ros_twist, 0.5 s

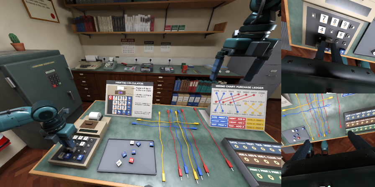R 462 -295 1197, 0 0 -100, 0 -100 0, 110. L 349 357 892, 1 -1 -100, -1 -100 1, 19. Base. Camera 119 7 1318, 86 6 -51, 7 -100 0

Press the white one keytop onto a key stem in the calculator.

right_twist: {linear: {x: 0.000, y: 0.000, z: 0.000}, angular: {x: 0.00, y: 0.00, z: 0.00}}
right_gripper: {position: 0.110}
left_twist: {linear: {x: 0.001, y: 0.043, z: -0.010}, angular: {x: 0.00, y: 0.00, z: -0.04}}
left_gripper: {position: 0.013}
cmd_vel: {linear: {x: 0.000, y: 0.000}, angular: {z: 0.000}}
